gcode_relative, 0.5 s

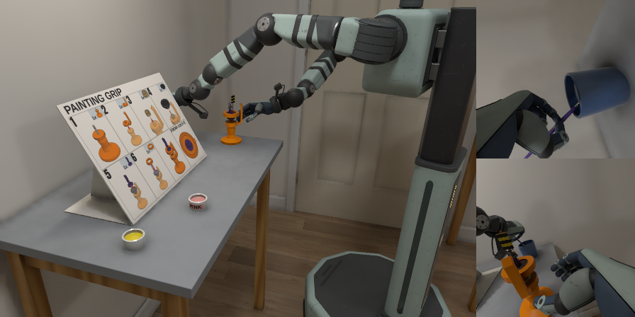R 522 159 879, 18 88 -44, 98 -21 -2, 46, tips 13 10 105, 17 68 106, 3 68 105, -11 69 102. L 741 365 894, 48 58 -66, -84 51 -17, 0, tips 15 -31 91, 16 -44 92, 6 -38 53, -9 -36 47. Base. Camera -244 1151 1258, 57 -72 -40, -78 -62 0

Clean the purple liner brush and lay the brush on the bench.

T1 G91 G1 X0.0 Y0.0 Z0.0 A0.0 B0.0 C0.0 S45.9
T2 G91 G1 X10.8 Y-2.6 Z0.2
